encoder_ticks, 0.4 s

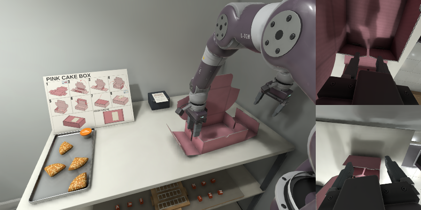R joints 6 34 39 80 0 17 68, 506 -239 1007, 18 -2 -98, -95 -27 -17, 84. L joints -8 57 23 70 0 30 -80, 520 127 940, 0 0 -100, -100 -5 0, 45. Torso joints 879. Base. Camera 33 424 1418, 82 -22 -53, -26 -96 -1
2121,2430,2487,2959,2049,2244,2822,84,1961,2700,2308,2842,2050,2387,1139,45,879,0,0,2048

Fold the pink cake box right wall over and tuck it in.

2137,2436,2490,2953,2056,2229,2902,84,1961,2713,2308,2834,2051,2385,1139,46,878,0,0,2048
